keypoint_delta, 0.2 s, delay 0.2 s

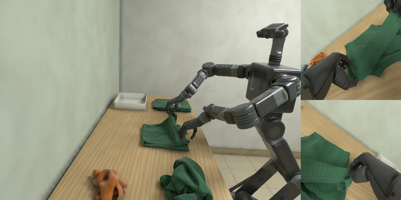R 172 553 1501, -12 99 -6, -99 -12 5, 0, tips 14 49 120, 18 58 125, 3 56 124, -13 52 121, -28 54 109. L 250 601 1247, -12 99 7, 99 12 -5, 45, tips 15 -17 124, 21 -77 125, 4 -77 125, -13 -77 122, -28 -79 109. Base. Camera 678, 1 29 96, 100 -5 0

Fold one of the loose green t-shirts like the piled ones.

R495493499505501500496500500t506524486i501480491m502492496r500500500l500500500 L502486498505500500495499500t500503500i500497500m500497500r500497500l500497500 B500500500
